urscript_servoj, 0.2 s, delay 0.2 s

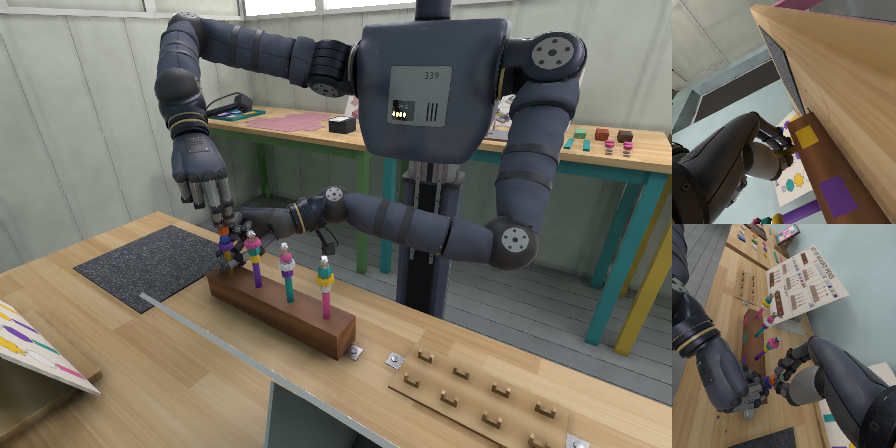R joints 124 64 -133 115 -71 33 163, 498 -218 151, 5 5 -100, 58 81 7, 4, tips 15 37 124, 24 57 125, 6 56 125, -10 43 56, -22 41 51. L joints 38 2 -77 95 -22 -43 -20, 507 -213 66, 96 -11 -25, 12 99 -1, 0, tips 15 -40 123, 25 -53 126, 6 -48 125, -10 -43 56, -22 -42 51. Torso joints 710. Base. Camera 885 204 407, -79 -41 -46, -45 89 -3
servoj([2.1711, 1.1093, -2.3269, 2.0039, -1.2316, 0.5766, 2.8440]) # right
rq_move(244) # right
set_thumb([0.015, 0.037, 0.124]) # right
set_index([0.024, 0.057, 0.125]) # right
set_middle([0.006, 0.056, 0.125]) # right
set_ring([-0.010, 0.043, 0.056]) # right
set_little([-0.022, 0.041, 0.051]) # right
servoj([0.6683, 0.0337, -1.3468, 1.6614, -0.3869, -0.7512, -0.3491]) # left
rq_move(255) # left
set_thumb([0.015, -0.040, 0.123]) # left
set_index([0.025, -0.053, 0.126]) # left
set_middle([0.006, -0.048, 0.125]) # left
set_ring([-0.010, -0.043, 0.056]) # left
set_little([-0.022, -0.042, 0.051]) # left
set_torso([0.710])
set_base([0.000, 0.000, 0.0000])

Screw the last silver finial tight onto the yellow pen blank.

servoj([2.0676, 1.1071, -2.1999, 1.9215, -1.0264, 0.7032, 2.4699]) # right
rq_move(229) # right
set_thumb([0.015, 0.034, 0.124]) # right
set_index([0.023, 0.060, 0.125]) # right
set_middle([0.006, 0.059, 0.125]) # right
set_ring([-0.010, 0.044, 0.055]) # right
set_little([-0.021, 0.041, 0.052]) # right
servoj([0.6630, 0.0361, -1.3576, 1.6798, -0.3832, -0.7673, -0.3564]) # left
set_thumb([0.017, -0.072, 0.106]) # left
set_index([0.016, -0.027, 0.111]) # left
set_middle([0.005, -0.039, 0.119]) # left
set_ring([-0.010, -0.044, 0.056]) # left
set_little([-0.021, -0.041, 0.052]) # left
set_base([0.000, 0.000, 0.0002])
